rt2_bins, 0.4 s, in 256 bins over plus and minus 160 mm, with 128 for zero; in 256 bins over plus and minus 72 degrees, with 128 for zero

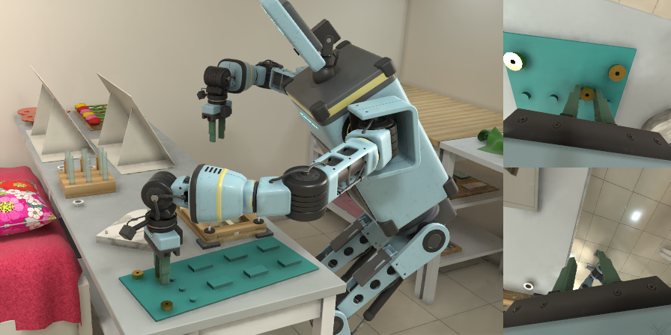R 386 -374 107, -1 0 -100, -71 -71 1, 40. L 632 390 19, 0 0 -100, 25 -97 0, 24. Base. Camera 708 1622 727, -21 -92 -34, -98 21 3

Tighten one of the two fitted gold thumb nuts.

0 139 149 126 128 128 133 172 128 128 144 128 128 128 254 128 128 128
